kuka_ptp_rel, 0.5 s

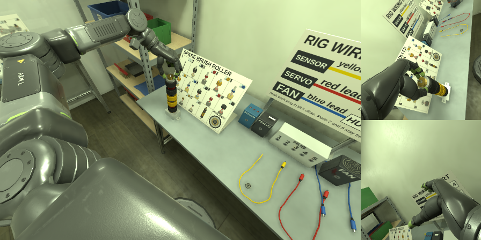R joints 153 25 145 128 112 96 85, 409 -296 439, 46 89 0, 82 -42 39, 96, tips 15 -12 123, 21 106 124, 4 106 125, -13 107 122, -28 104 102. L joints 105 68 -104 84 126 -65 -53, 482 356 266, 1 -4 -100, -47 88 -4, 32, tips 15 -22 124, 24 -68 126, 6 -69 126, -10 -40 66, -21 -39 59. Torso joints 385. Base. Head 31 52. Camera 54 41 621, 53 32 -78, 52 -85 0

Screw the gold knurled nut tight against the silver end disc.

R: PTP_REL {A1 0.07, A2 -0.03, A3 -0.05, A4 0.10, A5 -0.02, A6 0.03, A7 -0.04}
L: PTP_REL {A1 0.01, A2 0.09, A3 0.02, A4 0.08, A5 -0.01, A6 -0.01, A7 0.00}
L: GRIP(6.7)
L: SET_thumb({thumb_x 4.0, thumb_y -29.7, thumb_z -12.1})
L: SET_index({index_x -2.6, index_y 16.0, index_z -5.4})
L: SET_middle({middle_x -1.0, middle_y 15.2, middle_z -7.1})
L: SET_ring({ring_x 0.0, ring_y -0.1, ring_z -2.5})
L: SET_little({little_x 0.6, little_y 0.0, little_z -1.3})
